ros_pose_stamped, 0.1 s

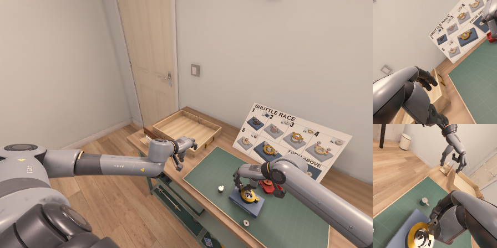R 541 6 878, -1 0 -100, 16 99 0, 10, tips 18 35 122, 25 61 124, 6 62 124, -13 42 57. L 549 279 926, 34 4 -94, -92 21 -33, 69, tips 16 -4 124, 27 -89 125, 6 -89 125, -13 -40 67. Camera 125 44 1441, 71 41 -57, 50 -87 0
right_pose: {position: {x: 0.5409, y: 0.0057, z: 0.8777}, orientation: {x: -0.082, y: -0.997, z: 0.002, w: 0.005}}
right_gripper: {position: 0.0098}
right_thumb: {thumb_x: 0.0177, thumb_y: 0.0349, thumb_z: 0.1221}
right_index: {index_x: 0.0248, index_y: 0.0605, index_z: 0.1237}
right_middle: {middle_x: 0.0056, middle_y: 0.0619, middle_z: 0.1239}
right_ring: {ring_x: -0.0135, ring_y: 0.0423, ring_z: 0.0570}
left_pose: {position: {x: 0.5488, y: 0.2795, z: 0.9261}, orientation: {x: -0.623, y: 0.763, z: -0.092, w: 0.149}}
left_gripper: {position: 0.0687}
left_thumb: {thumb_x: 0.0164, thumb_y: -0.0041, thumb_z: 0.1236}
left_index: {index_x: 0.0274, index_y: -0.0893, index_z: 0.1249}
left_middle: {middle_x: 0.0056, middle_y: -0.0892, middle_z: 0.1245}
left_ring: {ring_x: -0.0131, ring_y: -0.0404, ring_z: 0.0666}

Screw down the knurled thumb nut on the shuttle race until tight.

right_pose: {position: {x: 0.5421, y: 0.0063, z: 0.8765}, orientation: {x: -0.232, y: -0.973, z: 0.002, w: 0.005}}
right_gripper: {position: 0.0000}
right_thumb: {thumb_x: 0.0201, thumb_y: 0.0600, thumb_z: 0.1116}
right_index: {index_x: 0.0237, index_y: 0.0479, index_z: 0.1192}
right_middle: {middle_x: 0.0056, middle_y: 0.0480, middle_z: 0.1179}
right_ring: {ring_x: -0.0134, ring_y: 0.0425, ring_z: 0.0566}
left_pose: {position: {x: 0.5497, y: 0.2794, z: 0.9253}, orientation: {x: -0.623, y: 0.763, z: -0.092, w: 0.148}}
left_gripper: {position: 0.0692}
left_thumb: {thumb_x: 0.0165, thumb_y: -0.0042, thumb_z: 0.1236}
left_index: {index_x: 0.0277, index_y: -0.0895, index_z: 0.1249}
left_middle: {middle_x: 0.0056, middle_y: -0.0894, middle_z: 0.1246}
left_ring: {ring_x: -0.0132, ring_y: -0.0406, ring_z: 0.0662}
